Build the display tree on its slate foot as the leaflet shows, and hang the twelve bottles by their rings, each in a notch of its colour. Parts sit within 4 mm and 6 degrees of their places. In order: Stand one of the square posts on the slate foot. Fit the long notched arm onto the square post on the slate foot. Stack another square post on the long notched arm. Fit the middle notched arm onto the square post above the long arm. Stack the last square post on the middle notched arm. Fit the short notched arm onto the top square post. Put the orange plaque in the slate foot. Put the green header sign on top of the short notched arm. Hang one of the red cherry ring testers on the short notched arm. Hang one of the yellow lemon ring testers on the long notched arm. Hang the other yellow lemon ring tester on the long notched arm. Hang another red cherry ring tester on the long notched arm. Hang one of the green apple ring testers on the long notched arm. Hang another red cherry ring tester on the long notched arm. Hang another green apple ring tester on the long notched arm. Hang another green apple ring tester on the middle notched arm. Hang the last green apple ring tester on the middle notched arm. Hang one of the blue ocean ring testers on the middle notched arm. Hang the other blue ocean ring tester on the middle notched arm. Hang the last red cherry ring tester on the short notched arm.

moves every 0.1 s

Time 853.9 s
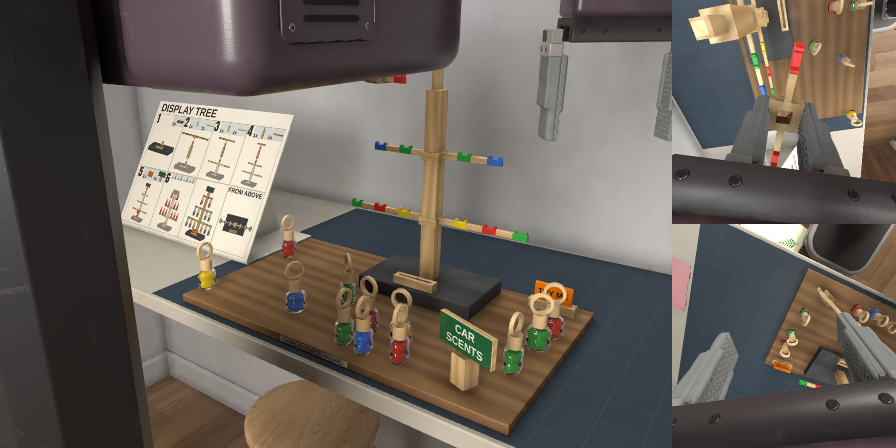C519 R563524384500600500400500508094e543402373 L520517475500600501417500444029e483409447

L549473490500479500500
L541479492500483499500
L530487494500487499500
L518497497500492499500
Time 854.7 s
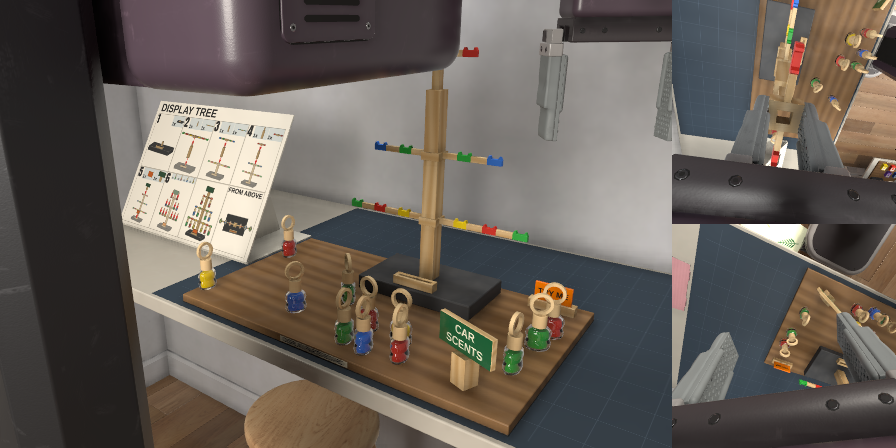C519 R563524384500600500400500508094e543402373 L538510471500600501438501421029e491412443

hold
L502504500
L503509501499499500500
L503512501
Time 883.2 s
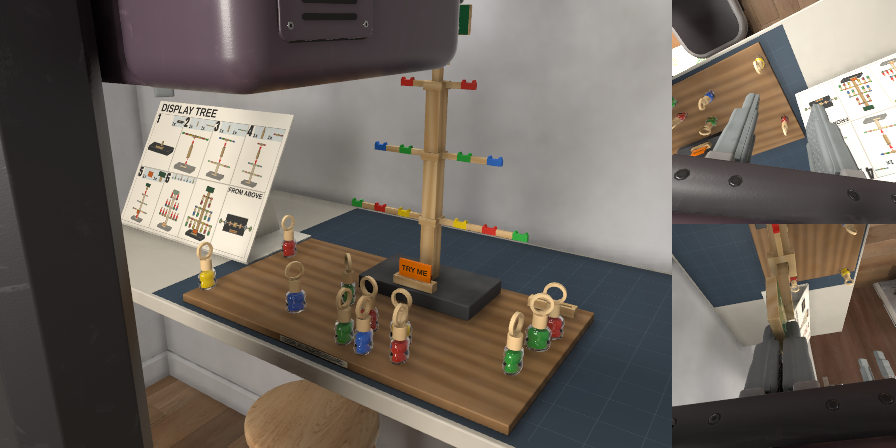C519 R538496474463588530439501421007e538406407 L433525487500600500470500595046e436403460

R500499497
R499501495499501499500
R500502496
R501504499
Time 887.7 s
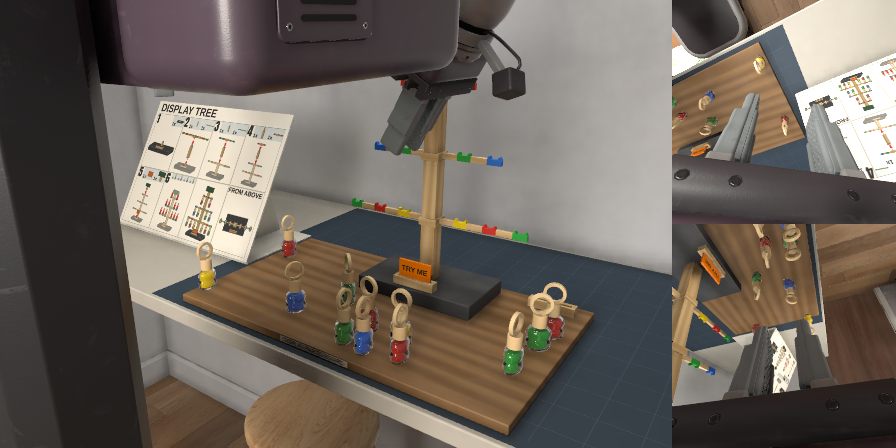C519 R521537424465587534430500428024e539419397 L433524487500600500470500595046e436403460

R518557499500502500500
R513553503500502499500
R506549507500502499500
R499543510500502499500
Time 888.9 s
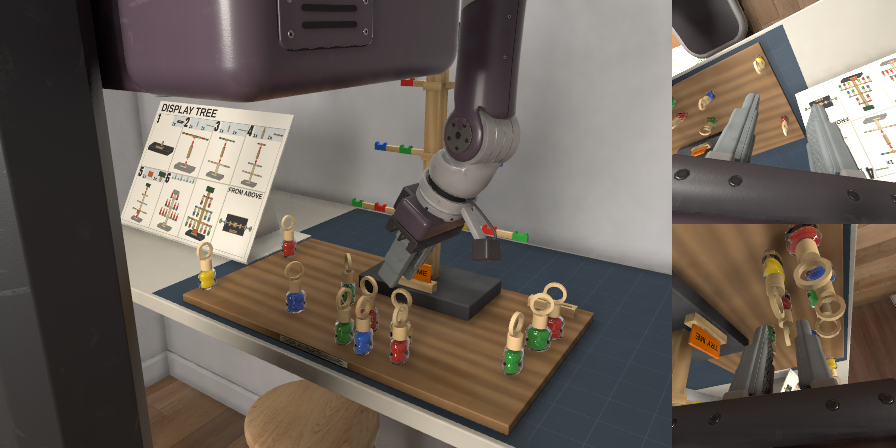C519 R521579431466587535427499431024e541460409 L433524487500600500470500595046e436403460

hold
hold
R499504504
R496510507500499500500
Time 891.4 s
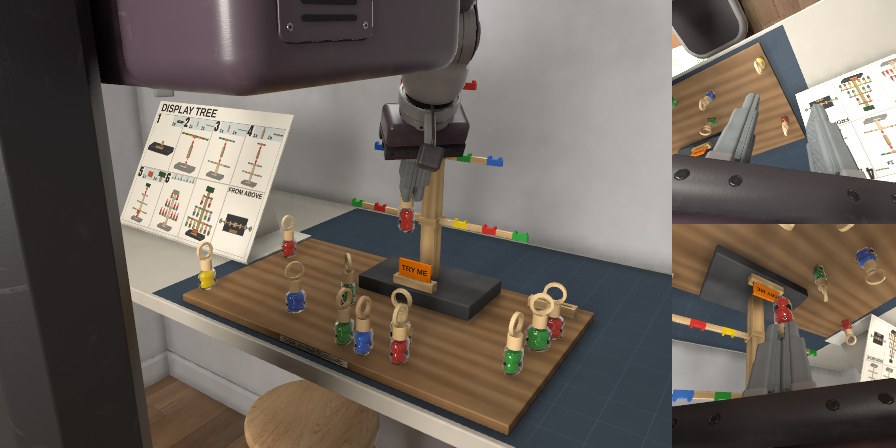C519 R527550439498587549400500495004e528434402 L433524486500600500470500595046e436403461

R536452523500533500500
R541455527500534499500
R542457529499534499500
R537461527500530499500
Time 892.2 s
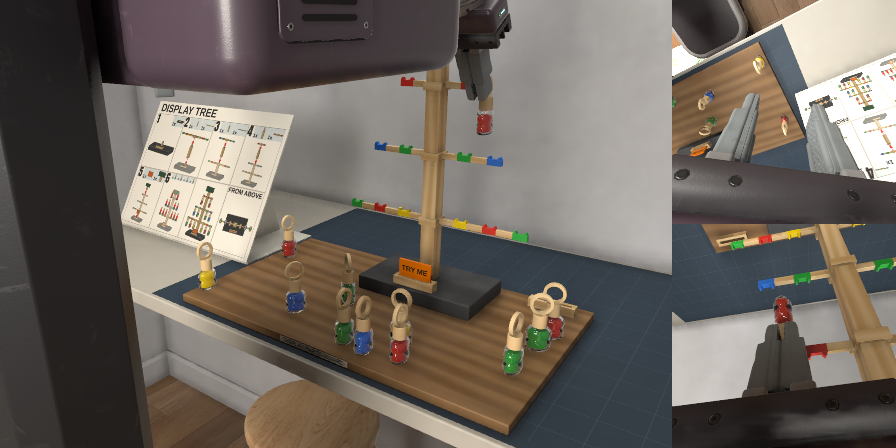C519 R550522456531587539421500561004e525410403 L433525487500600500470500595046e436402461

R504499501500502500500
hold
hold
R499501503502501502500
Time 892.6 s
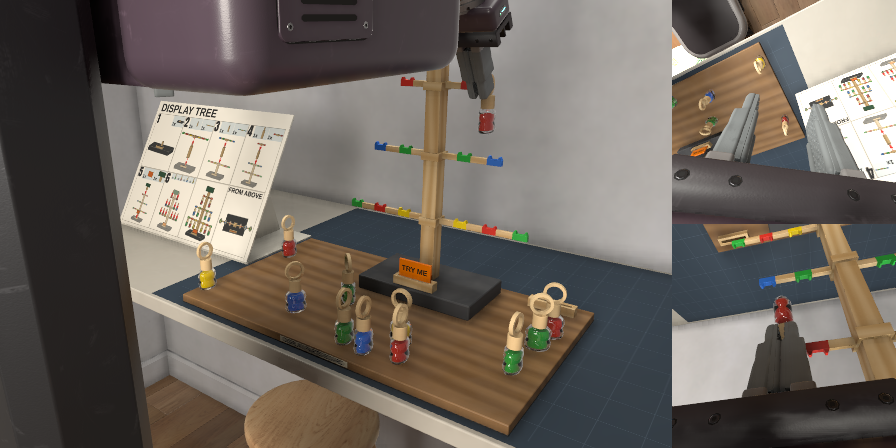C519 R550521456531587539422500562004e526410404 L433524486500600500470500595046e436402460

R496502506503501503500
R493502507502500503500
R491501508502500502500
R491500508
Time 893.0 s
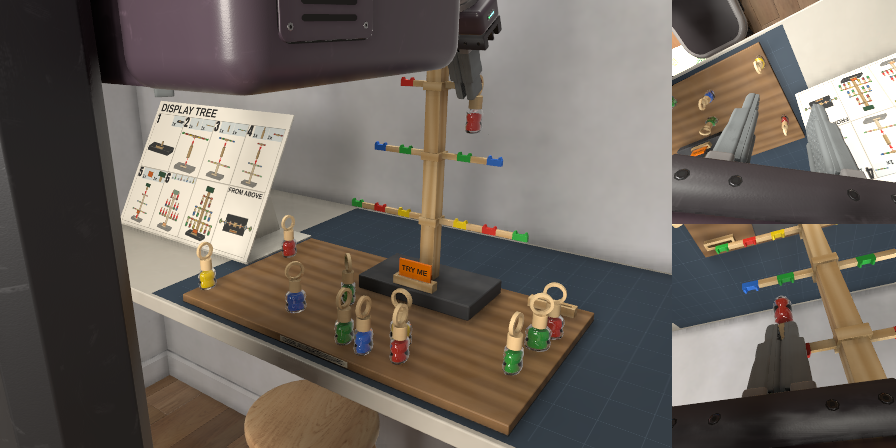C519 R546522459528587541422495563004e524411404 L433524487500600500470500595046e436402460

R493501507
R497505504
R501508502
R502506500
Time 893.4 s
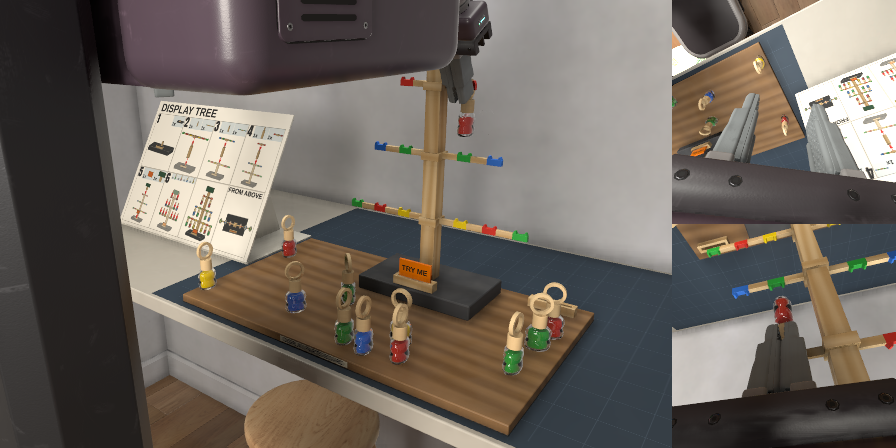C519 R544524461528587541422495563004e523412406 L433525487500600500470500595046e436402460

hold
hold
hold
hold
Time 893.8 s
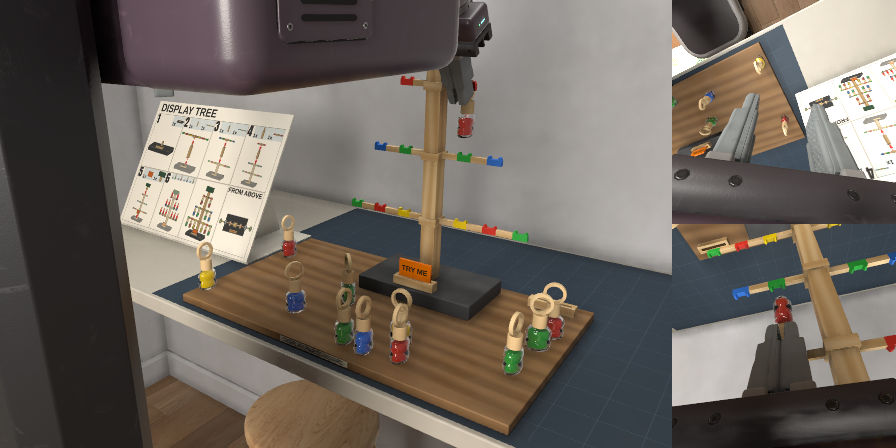C519 R544524460528587541422495563004e523413406 L433524487500600500470500595046e436402460

R502501500500500501517 L505503499500496500477
L509506496500490500500
R502501500500500500500 L515511492500483500500
R502500499 L520516489500476500500
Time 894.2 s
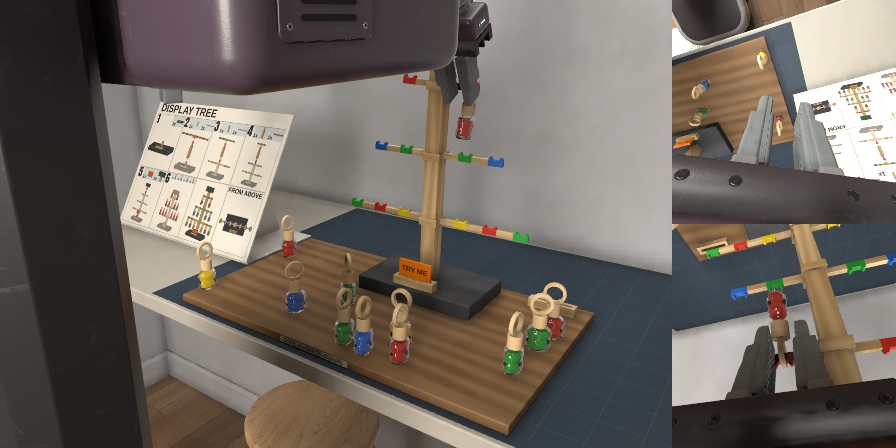C519 R544524460528587541422495563021e523413406 L437528484500600500453500588023e438404462

R498498495 L523520487500471500500
R495497490500498499500 L524520486500469500500
R493497483500496499500e495497497 L524521485500468500500e517517506
R494498478500495500500e497493499 L525521485501468500500e518519504
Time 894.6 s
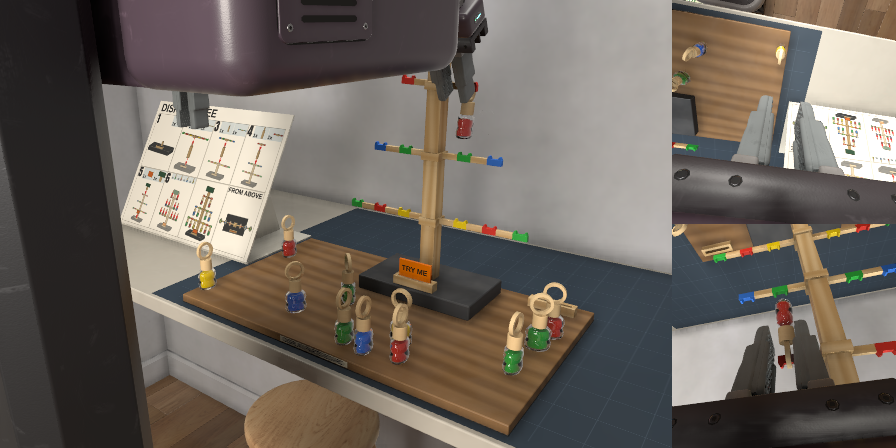C519 R541522455528586542420496560021e522410403 L446537478500600500419500558023e445410466

R504505476500495501500e499494499 L526521486502472499500e520519508
R517513477500494501500e505500501 L527521487504478499500e523520508
R528521476500491501500 L528522489509489497500
R536526471500490500500 L529522489514501494500
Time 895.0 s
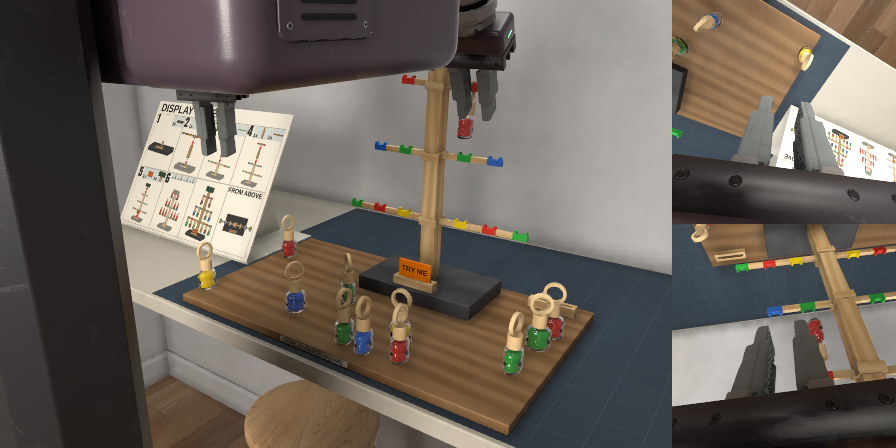C519 R549528444523586545414496551021e529412402 L457547473502600510407499536023e456419468

R538525464500489500500 L532524487517512491500
R537520460500488500500 L536525485519519489500
R535511457499488500500 L538524483517524489500
R533502454499489499500 L538522481514528490500
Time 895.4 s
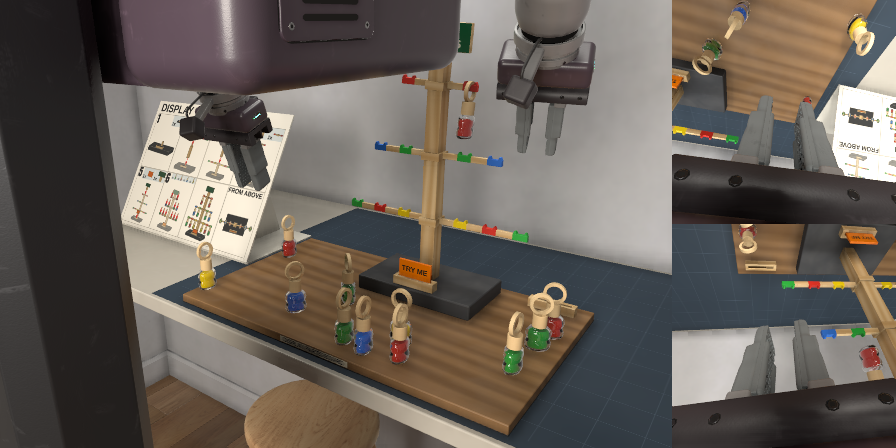C519 R564535427515587548407497536021e548418394 L472558466522593530421500561023e469435465

R530493453500489499500 L537520480509530491500
R527487453500489499500 L536517479505532493500
R524486456499490500500 L535515479503533495500
R521487462499492500500 L534514480502533497500
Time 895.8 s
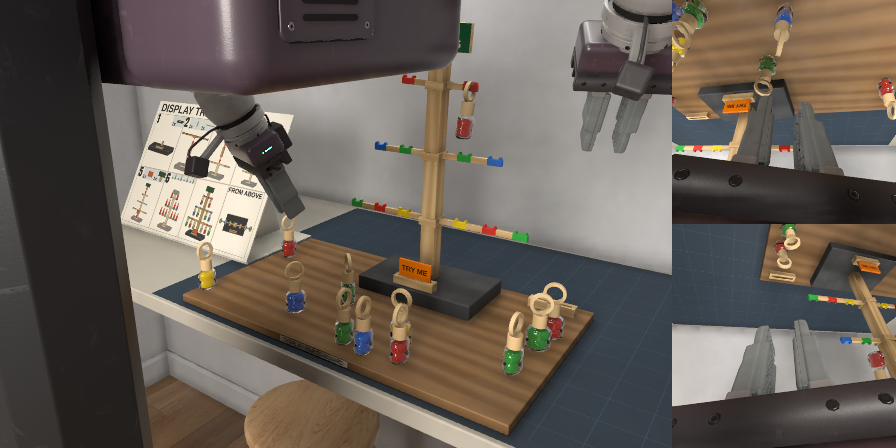C519 R575530406508586550402497521021e560413375 L486565457542588521456500590023e476448462

R515491473499495499500 L532514480501533498500
R510495484499496499500 L531513480500533498500
R506498494 L529513481499533499500
L529513480499533499500
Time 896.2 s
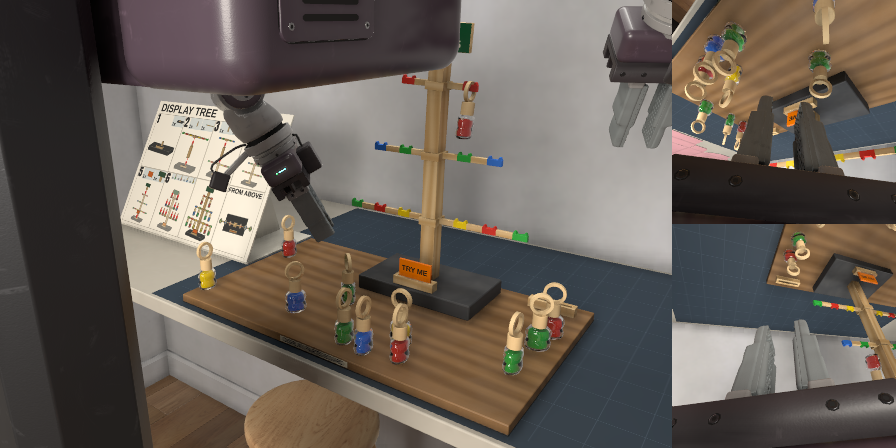C519 R578528400507587549401498517021e563411368 L498571448548588499502500600023e482453461

L529512480500533499500
L528512480500533499500
L527512480499532499500
R502500500 L524511482499529499500
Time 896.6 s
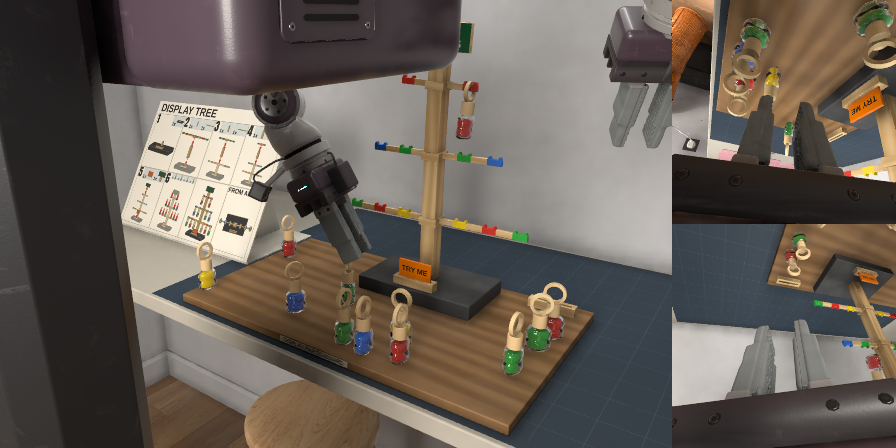C519 R578528400507587549401498517021e563410368 L509576439544587477546500589023e489457457

Re480504494 L518508488500521500500
L512505493500514500500
Re480505494 L507503497
Re480505494 L502501500500502500500
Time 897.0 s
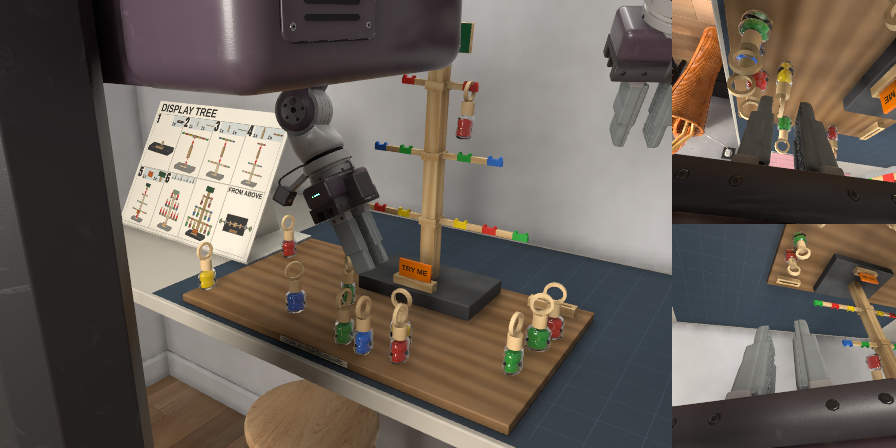C519 R578527400507587549401498517021e563410368 L513578436539587470560500580023e494459456

Re480505494 L501500501
Re480505494
hold
hold
L505505498
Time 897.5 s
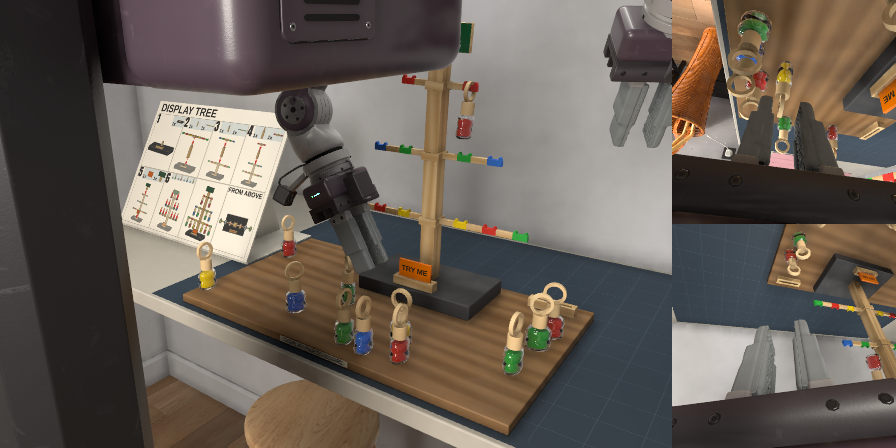C519 R578527400507587549401498517021e563410368 L513578436539587470561500580023e494459456

L508511496500501499500
L511519493
L512523492
L510520493
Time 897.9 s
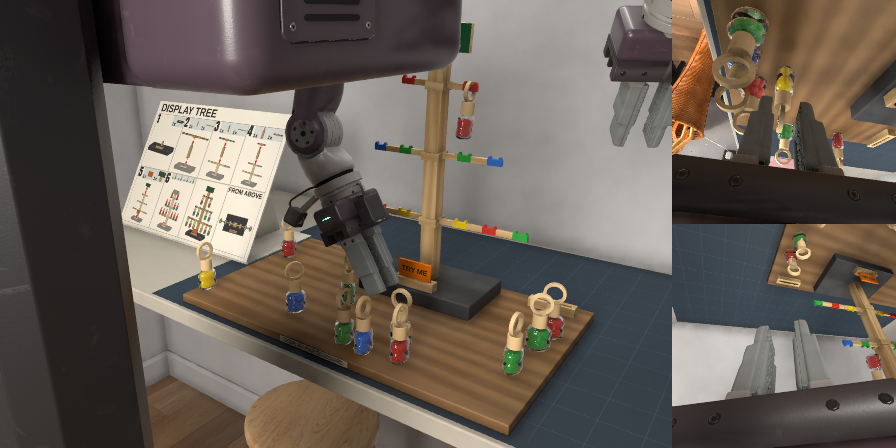C519 R578527400507587549401498517021e563410368 L518586433540586469561500579023e496466453

L508514495
L505508498
hold
hold
hold
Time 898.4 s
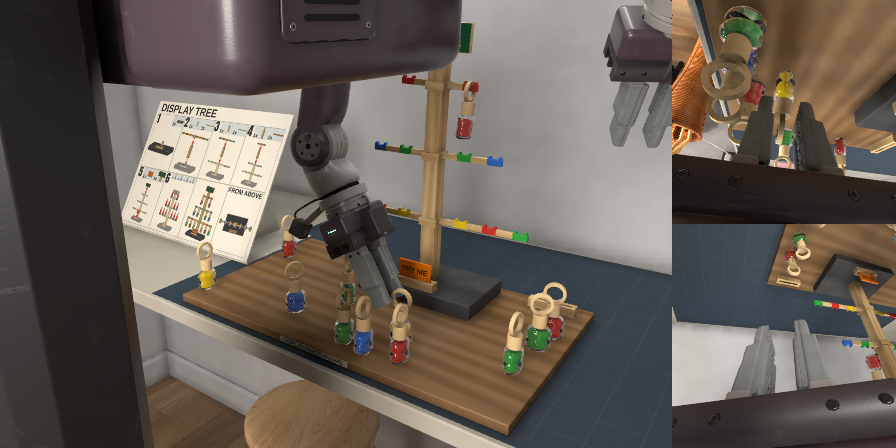C519 R578527400507587549401498517021e563410368 L519589432540586470561499579023e498470451

L501500500500500500477
hold
hold
hold
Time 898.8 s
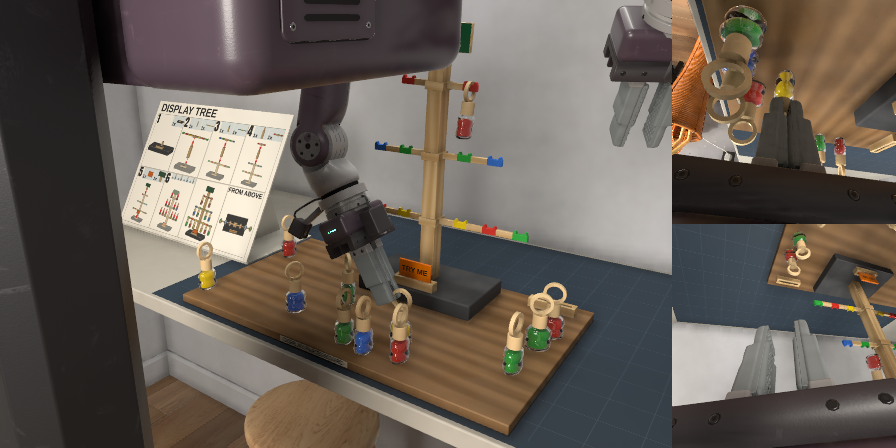C519 R578527400507587549401498517021e563410368 L519589432540586470561499579005e498470451

L501497500500499500500
L501492501500496500500
L504487499500491501500
L510484497500486500500
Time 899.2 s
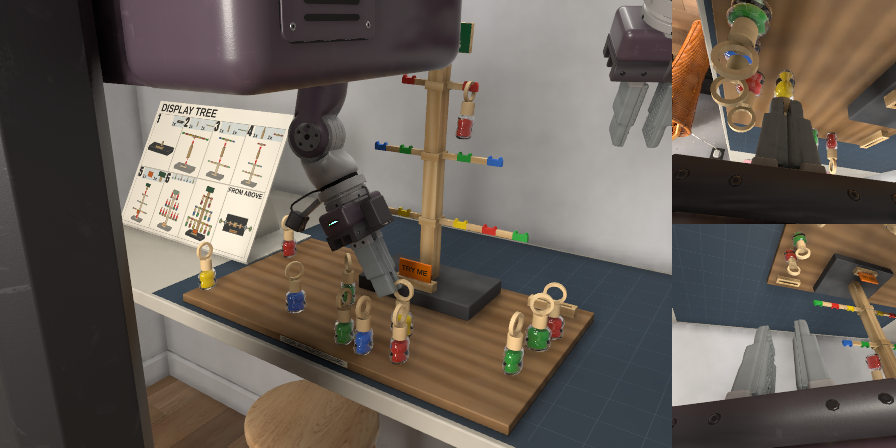C519 R578527400507587549401498517021e563410368 L520585432543587474553499585005e498467450

L518485493500481500500
L528488488500476500500
L534491488500472500500
L537492492500470500500
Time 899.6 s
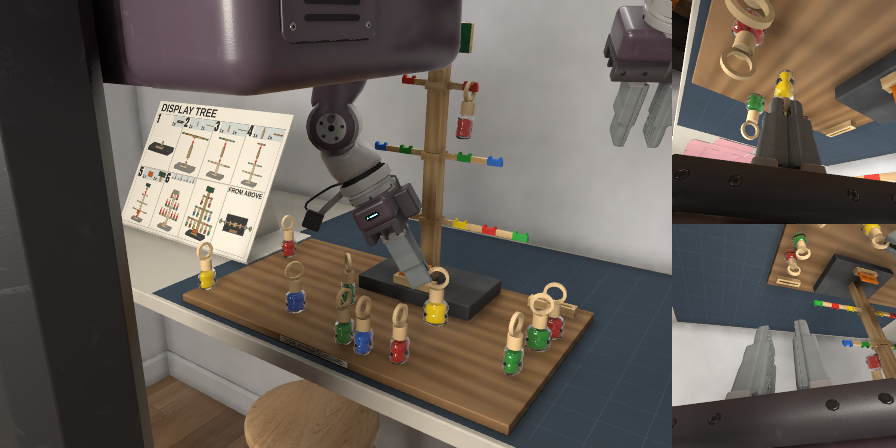C519 R578527400507587549401498517021e563410368 L531580428549587491519500598005e503461435

L538493499500470500500
L539494506500469500500
L539495511500469500500
L539495515501469500500
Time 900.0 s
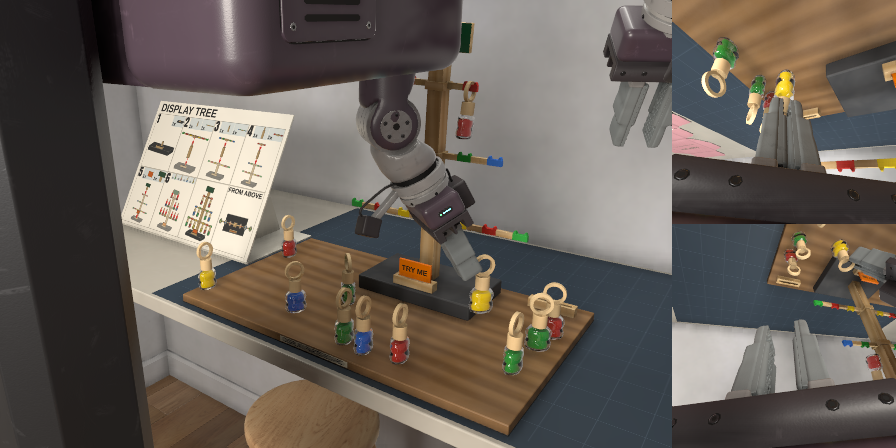C519 R578527400507587549401498517021e563410368 L547577430548587513474500596005e508459422

L539494517501469500500
L539494518501469500500
L537495518500471500500
L534497516500474500500
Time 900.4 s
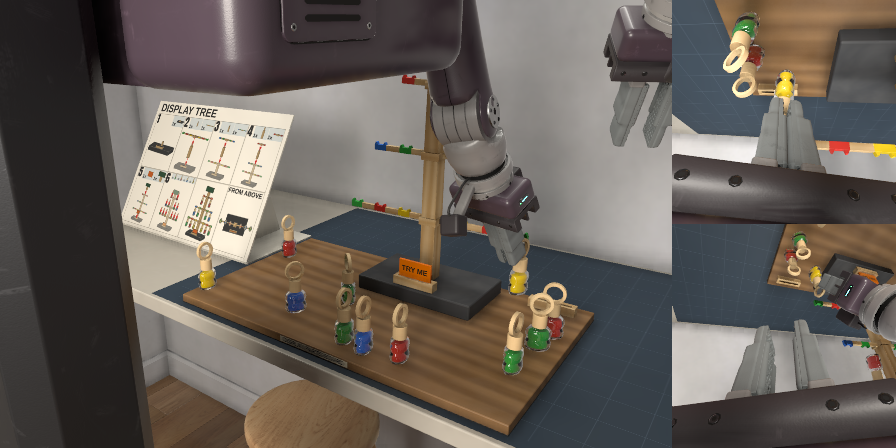C519 R578527400507587549401499517021e563410368 L563574438538587532435500576005e514461417

L527497513500479500500
L518498509500485500500
L511499505500492500500
L506501502500497500500
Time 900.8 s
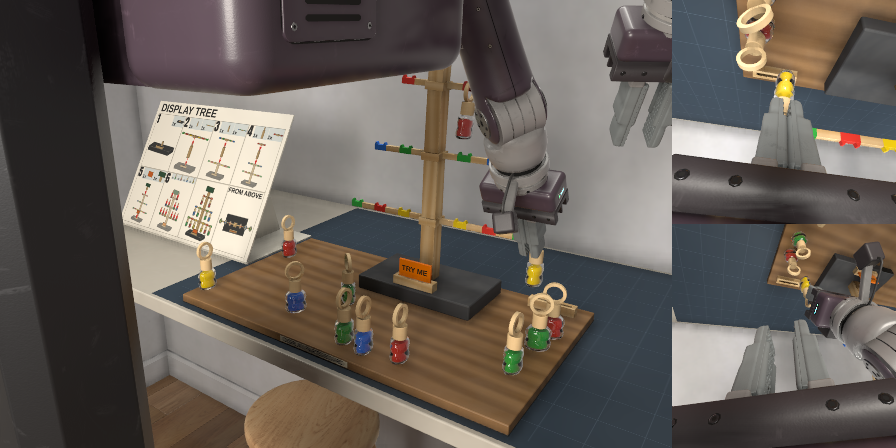C519 R578527400507587549401498517021e563410368 L569574440531587539422501562005e518464416

L503501501
hold
hold
L498500504501499499500
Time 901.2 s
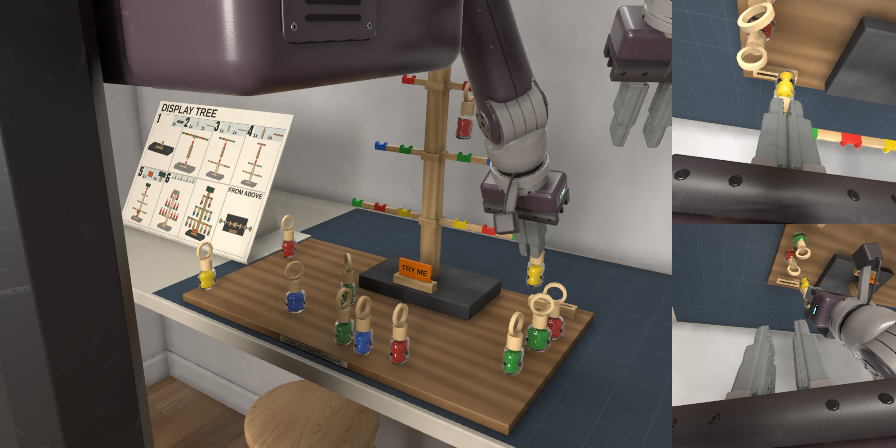C519 R578527400507587549401498517021e563410368 L569574441532587539421501562005e518464416

L495500507
L492500510
L488501511
L483501515
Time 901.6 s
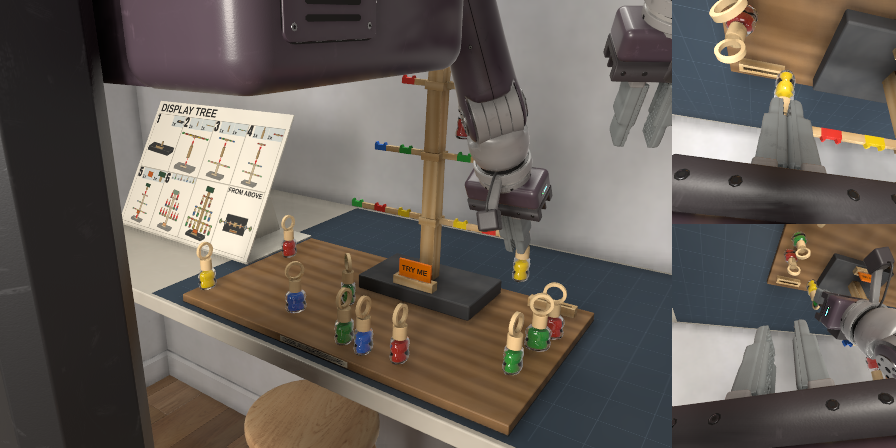C519 R578527400507587549401498517021e563410368 L564574445532586540421501561005e517462419

L479501518
L476501520
L475501520
L475500520
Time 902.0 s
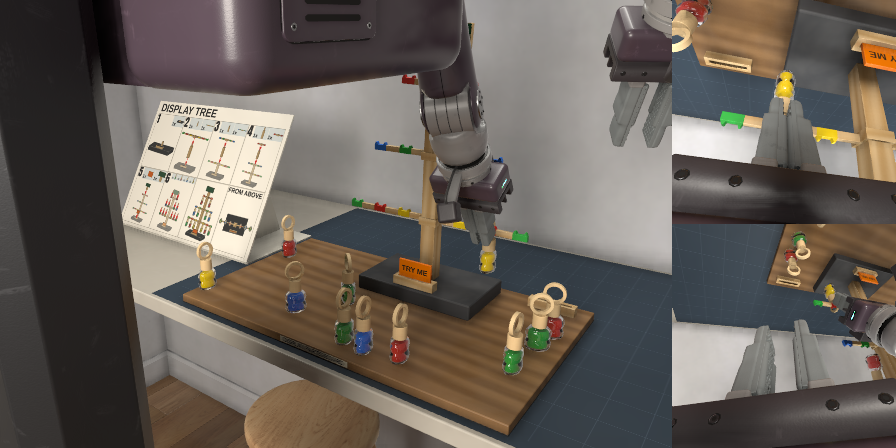C519 R578527400507587549401498517021e563410368 L553574454532586540421501561005e514459425

L476501520
L481501516
L488501511
L495504506
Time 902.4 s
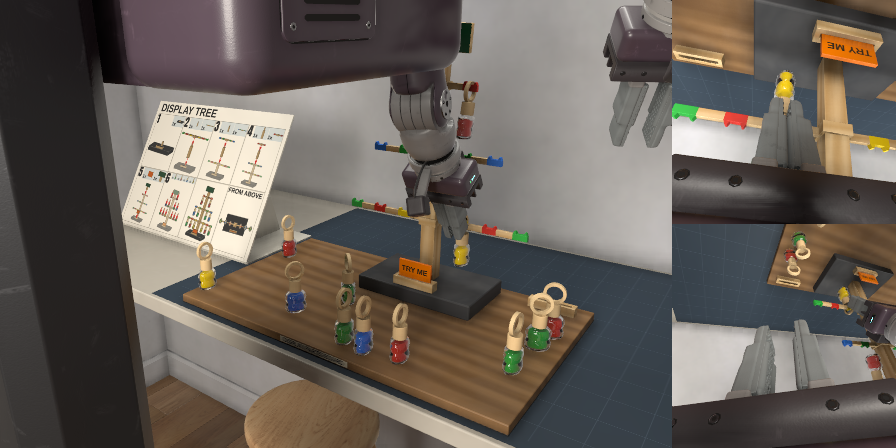C519 R578527400507587549401498517021e563410368 L546574460532586540421501561005e511458431

L499508502
L501507500
hold
hold
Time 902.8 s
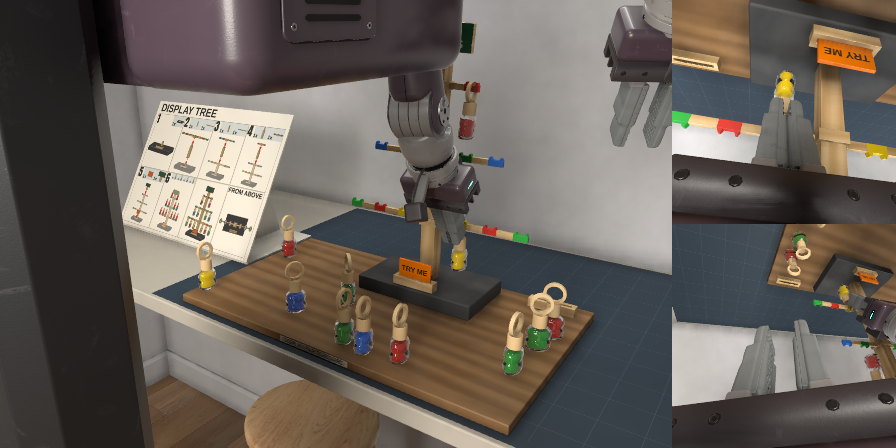C519 R578527400507587549401498517021e563410368 L546576460532586540421501561005e511460432

hold
hold
hold
hold
